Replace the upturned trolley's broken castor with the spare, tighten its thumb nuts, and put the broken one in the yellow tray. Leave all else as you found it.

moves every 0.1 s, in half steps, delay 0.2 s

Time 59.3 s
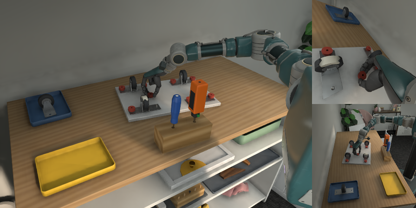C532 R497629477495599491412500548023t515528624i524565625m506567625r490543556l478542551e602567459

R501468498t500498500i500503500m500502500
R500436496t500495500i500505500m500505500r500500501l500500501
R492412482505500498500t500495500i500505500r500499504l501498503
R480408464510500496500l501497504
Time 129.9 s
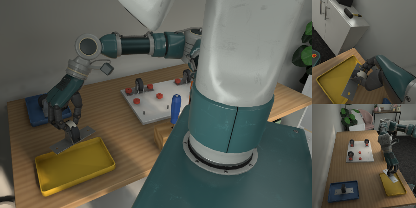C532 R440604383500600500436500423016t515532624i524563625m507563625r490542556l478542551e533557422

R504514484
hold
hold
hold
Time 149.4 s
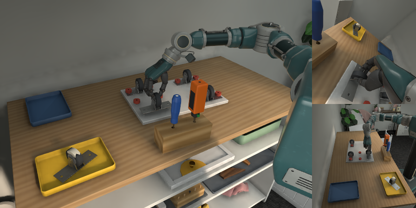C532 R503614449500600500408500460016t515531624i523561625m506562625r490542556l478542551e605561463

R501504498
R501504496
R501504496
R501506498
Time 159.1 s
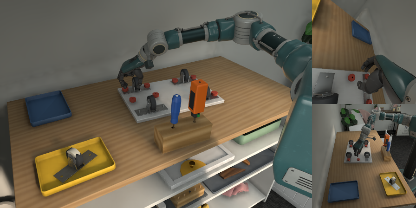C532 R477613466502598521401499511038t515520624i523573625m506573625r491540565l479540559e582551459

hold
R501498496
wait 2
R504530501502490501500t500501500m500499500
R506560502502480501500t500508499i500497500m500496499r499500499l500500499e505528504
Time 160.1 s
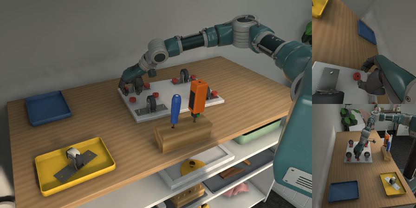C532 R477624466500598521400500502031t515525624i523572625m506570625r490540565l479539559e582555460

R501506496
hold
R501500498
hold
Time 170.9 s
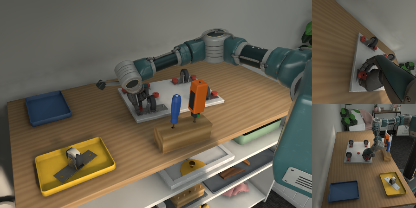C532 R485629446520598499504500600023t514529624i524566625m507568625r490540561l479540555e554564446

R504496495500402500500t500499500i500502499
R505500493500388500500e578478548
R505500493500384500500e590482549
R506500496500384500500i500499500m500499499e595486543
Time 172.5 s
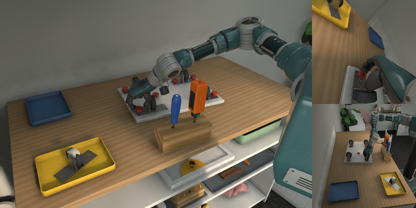C532 R486628446499598521400499500020t516531623i525566625m505566625r491540560l479540555e586557461

R494500498500602500500t500510497i499496499m501495498r500501498l500501498e425506476
R494498500502616501500t500507498i499498500m501496499
R493498501503620499500t501511497i499496499m500494498r500501499l500501499
R495498502503620499500t502518494i499493498m500492497r500502499
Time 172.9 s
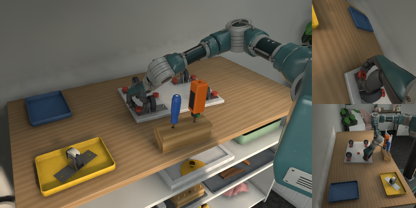C532 R485628445511598516418500557023t514530624i524567624m506567625r490541557l478541552e577558458

R497498503503620499500r500501500e410518444
R497498501503602499500t501508498i500498500m500497499
R500498500503574499500t500499500i500501500m500501500r500499500l500499500
R501498498502524501500t501498500i500502500m500501500r500499500
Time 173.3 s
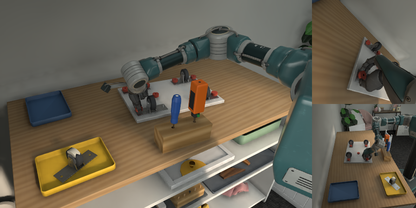C532 R485628446520598502489501599022t513529624i524566624m506567625r490542556l478542551e557562448

R501498496500474500500t501498500i500503500m500502500
R504498495500430500500t501498500i500503500m500502500e540482534
R504498495500400500500t500498500m500502500
R505498493500386500500i499500500m500501500e585480551
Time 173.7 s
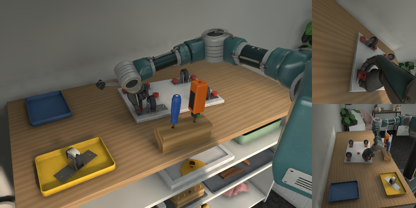C532 R485628446520598501493501600027t514527624i524569625m506570625r490541557l478541552e553564446

R507500494500384500500i500499500m500499500e591480547
R507500494499384502500t501498500m500499500r500499502l500500503e597488543
R506500496499384502500t501500501i500501501r500499510l501498508e592496535
R505498498499402502500t501503501i500497501m500496501
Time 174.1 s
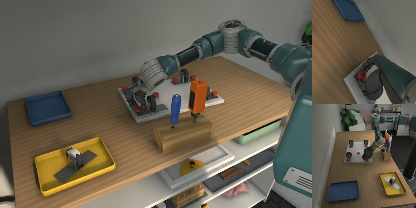C532 R485629446513598516421500562029t514525624i524569625m506570625r490541557l478541552e570559455

R504500500499428502500m500496500
R500500500499478502500t501501500i500498500m500498500
R499500497499530502500t501506498i499498499m500498498r500500499
R497500497500572500500t502514496i499494498m500495498r500500497l500500498e454504486
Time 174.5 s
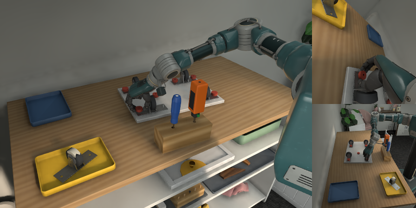C532 R486628446501598521400500504026t515527625i524568626m506568626r490540566l479539559e585557461

R496500499500600500500t502521493i499491497m500491496l501500497
R494496500500614500500t503528489i498486495m499486494r500500497e410510466
R495496502500620500500t503531487i498484495m499484493r500500497l501501497
R497498503503620499500t503531487m499483493e402514450
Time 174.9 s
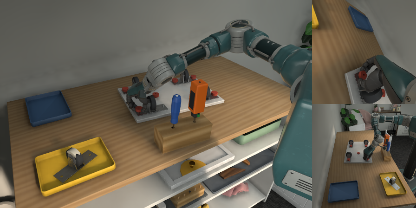C532 R485629445511598516418500557022t515530624i524566625m506568625r491540564l479539557e576559458

R499496504503618499500t502527489i498487496m500486495r500500498l500500498
R499496502503598499500t501511497i499495499m500494499r499500500l500499500
R500496500501570498500t500499500i500501500m500501500r500500502l500499501
R503496499501510498500i500502500m500501500r500500502l500500502
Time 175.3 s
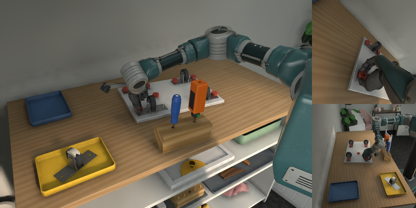C532 R484629446519598502490500600021t515531624i524565625m505567625r491540561l479540555e557562448

R504498495500446500500t500498500i499502500m500502500e527480524
R505498493500406500500m500502500
R505498493500390500500
R502500494500382500500m500499499e588482548
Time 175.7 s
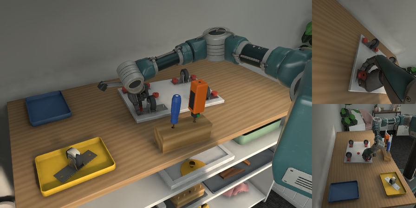C532 R485628446520598503483500598026t516528624i524568625m505569625r491540563l479539557e555563447

R505500493500380500500i500500499
R507498494499386502500e594490540
R506498496499390502500t499499500i500501500m501502501r500500502l500500502e583492529
R503500497499412502500t499501500i500503501m501497501r499500503l500500503
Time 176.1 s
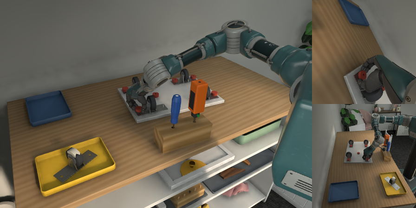C532 R485628446511598518414500552027t516527624i523569625m505569624r491540563l479539557e573559457

R503502499499446502500
R501498498499474502500
R500498496499490502500t501512497i500494499m500495498
Rt503529489i499485496m499488494r500501497l500500497
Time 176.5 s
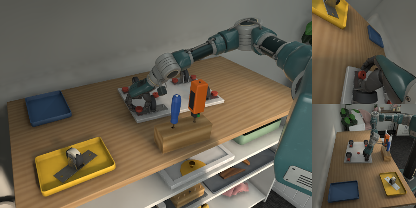C532 R486628446500598521400500501028t515527624i523571625m506568625r490540566l479539559e585557461

Rt503527490m499489495r500500497l501500497
Rt503528489m499487495
R500498496500514500500t504531487i498488496m500486494r500500497l501501498
R497498497500538500500t504533485i498486496m500484493l501501498
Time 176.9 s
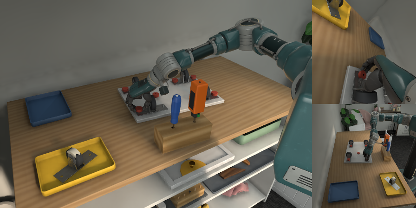C532 R486629446499598521400500499022t515530623i524567624m506567624r490540563l479539557e586558461

R495498496500570500500t505536484i497483495m500481492r500500497l500500498e456502487
R493498495500598500500r500501497l500500498
R493498497503614499500t504532486i498485495m500483493l500500498
R494498500503618499500t503528489i499487496m500486495r500501497l500501498e401510458
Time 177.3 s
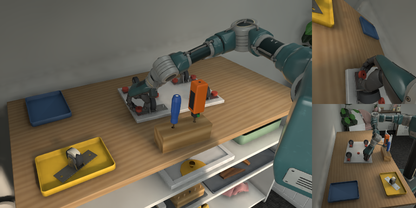C532 R486629446507598519406500535021t515531623i523567624m506567624r490540560l479540555e582558460

R493498501502618501500t502523492i499490497m500489496l500501498
R495498502502618501500t502518494i498493498m500491497e409518446
R497498501503604499500t501509498i499497500m500496499
R497496501501580498500t501501500i500501500m500499500r500500501l500499501
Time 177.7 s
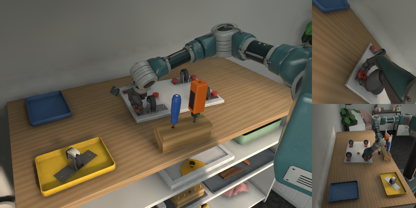C532 R485629446518598506465500594022t514530624i524566624m506567625r490541557l478541552e563561452

R499498497501534498500t501500500m500501500
R501498496502484501500t501500499i500502499m500501499
R502498494502438501500t501499499i500502500m500502499e536480529
R502498494500404500500t501498499i500503500m500502499
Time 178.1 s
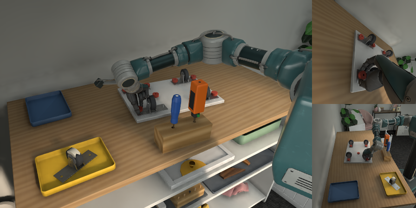C532 R485629446520598498507500600025t514528624i524568625m506569626r490541558l478540553e552564444

R505498493500388500500t501498500i500502500m500502500
R507500494500384500500t500498500i500499500e592484550
R507500494500382500500t500499500i500497500m500499500e598488546
R506500496500382500500t500498501i500502501m500500501r500499504l501499504e595490536
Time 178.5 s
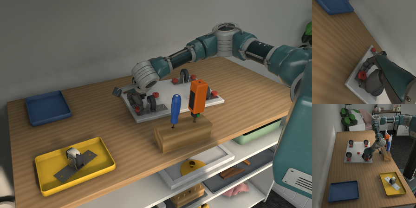C532 R485628445516598512440500580030t515526623i524571624m506571625r490541558l478540553e564560452

R505500498499398502500t500502501i500498501m500496501r500499508l501499507
R504500500499422502500i500497501m500496501
R500496500499468502500t500504500m500495500
R498498499497520501500t500505499i499498499m500497498
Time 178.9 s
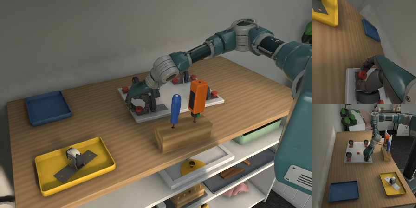C532 R486629446503598521401500513029t515525624i524569625m506569626r490540564l479539558e582558460

R497500497498564499500t501514496i499494498m500493497r500501498l500500498e463504490
R497500497500596500500t502515496r500500497l501500497
R496498500502614501500t502516495i499493498m499491497e410506466
R496498500502618501500t503523492i498489497m499487495r500500497l501501497
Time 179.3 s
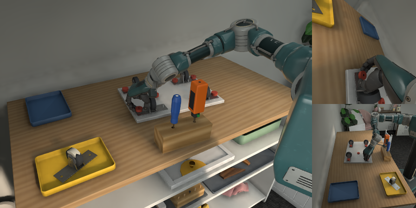C532 R485629446507598519406500535023t514529624i524567625m507568625r490540565l479539559e581558460

R495498502501618498500t503525490i498488496m499486494r500500497
R497498503501618498500t503525491l500500498e408520446
R499496502503604499500t501512497i499495499m500494498r500499500l500499500
R500496500503580499500t500499500i500501500m500501500r500500502l500500501
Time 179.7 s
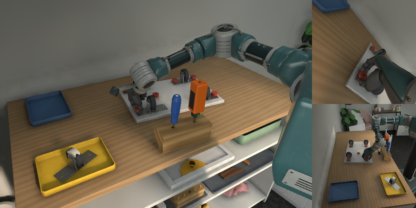C532 R485629446519598506466501594022t515530624i523565625m506567625r490540561l479540555e562561452

R501496496501524498500t500499500i500502500l500500502
R502498494500458500500t500498500i500502500m500502500
R504498495500412500500t500498500i500502500m500502500e555480541
R507498494500392500500
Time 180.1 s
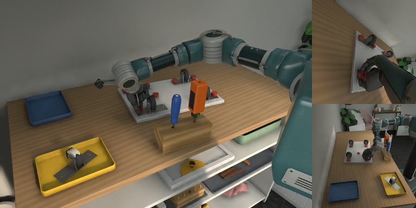C532 R484629446520598499502500600026t515528624i524568625m506569625r490540563l479539557e552564444

R505500493500384500500i500501500m500501500e588480550
R505500493500382500500t500499500e594484544
R506500496500386500500t500498500r500500501l500500501e592488539
R506500496500390500500r500500502
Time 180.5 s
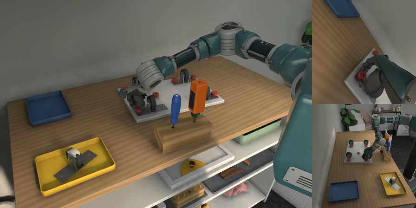C532 R485628446515598514430500572029t515526624i524569625m506571625r490540563l479539557e567560454

R503496497499408502500t500503501i500496501m500495500r500500503l500500502
R503502497499440502500
R500500500499470502500t500501500i500499500m500498500
R501500498497488501500t501507498i499497498m500497498r500500499
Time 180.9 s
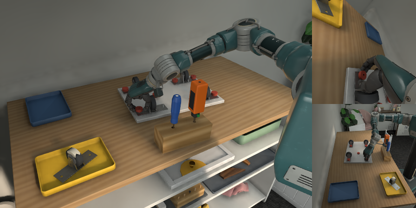C532 R486628446502598521400500507028t515526624i524568626m506569626r490540565l479539559e584558460

Rt501516495i499494498m500494497r500500497l500500497
Rt502521493i499491497m500491496l501500497
R501498498t503530488i498486496m499486494r500500497
R499498497500512500500t503531487i498485495m499485494r500500497l501501498
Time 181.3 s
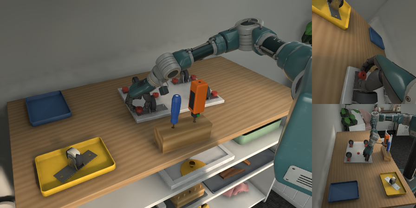C532 R486629446499598521400500498023t515528624i523566625m506567625r490540564l478539558e586558461

R498498499500534500500t501524492i498488497m499487496l501501498
R496498499501562498500t501522493i499489497m500488496r500500497l500500498
R496498500503592499500t501523492r500500497l500500498e433506479
R496500500503610499500t500517495i499492498m500491497l500500498
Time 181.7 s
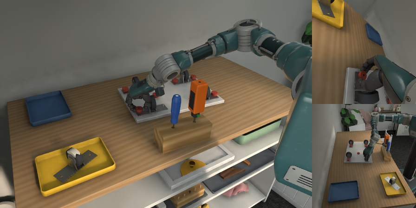C532 R486629445503598520401500516021t516530624i524565625m505567625r490540561l479540555e585559461

R496498500502616501500t500515495i499494498m500492497r500501497l500501498
R497498503502618501500t500513496i499495499m500493498l500501498e405514453
R497498503501618498500t500509497i499497499m500495498
R499498502501606498500t500505499i499498500m500497499
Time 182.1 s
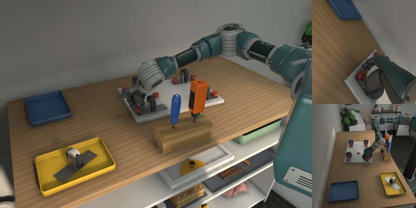C532 R485629445516598511443500582022t515529624i524565625m506567625r491540558l479541552e569561455

R500498500501584498500t500501500i500499500m500499500r500500501l500499501
R503498499501544498500t501500500i500501500m500501500
R502498494501492498500t500499500i500501500m500502500e498490499
R502498494502444501500t500499500i500502500m500502500
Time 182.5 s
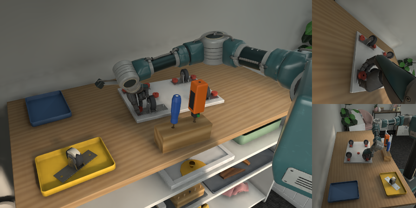C532 R484629446520598498509501600025t514527624i524566625m506568625r491541557l478541552e553566445

R504498495500408500500t500498500i500502500m500502500
R505500493500388500500t500498500i500502500m500502500e579478551
R505500493500382500500t500497500m499500500r500499501l501500501e591482552
R505500493500382500500e597490548
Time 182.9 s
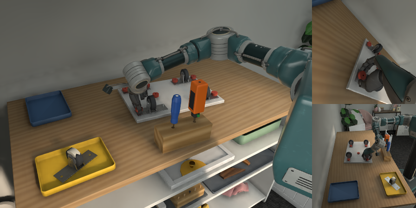C532 R485629446519598508463500593028t515526624i524568625m506570625r491541558l478540552e559563449

R506500496497382501500m500499500r500500503l501499502
R506498496497392501500t500504500i500496500m501495500r499500507l500499507
R505498498499416502500t501512498i499494499m501494498l500499505
R501498498500456504500t503531489i498485495m500485494r499501502l500500502
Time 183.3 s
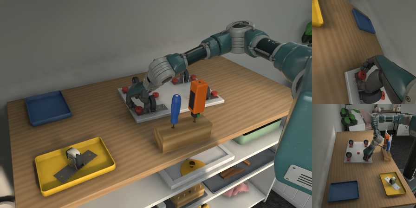C532 R486629446508598519405501533031t515524624i524569625m506570625r491540560l479539554e578560459

R500498496499506502500t506545476i496476490m499477488r500500497l500500498e498494499
R498498495500554500500t505541479i497478492m499480491r500500497l501501497e467494491
R495498496500590500500t504532485i497482494m499484493r500500497
R494496500500610500500t505530487i498484495r500500497l501501498
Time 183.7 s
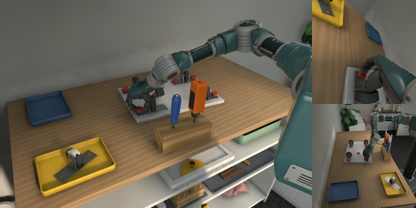C532 R486629446503598520401500516021t514531623i524566625m506567624r490540563l479539557e585559461

R493496501502618501500t506525490i498487496m500487495l500500498e402510460
R493496501502620501500t505520492i498490497m500490496r500501497l500500498
R495496502503620499500t504517494i498492498m500493497r500501497l500500498
R497496503503608499500t502510497i499496499m500496498r500500499l500500499e418522446
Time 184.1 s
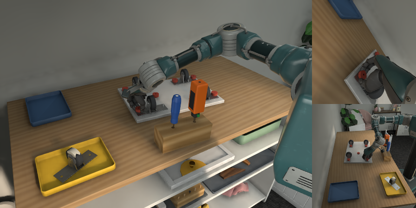C532 R485629446516598511442500582021t514530623i524566625m506567625r490540560l479540554e569561455

R497496501503584499500t500502500i500499500m500499500r500499501l500500501
R498496499500538500500t499500500i501501500m500501500
R501496496500474500500t501499500i500502500m500501500
R502496494500422500500t501499500i500502500m500502500r500500501
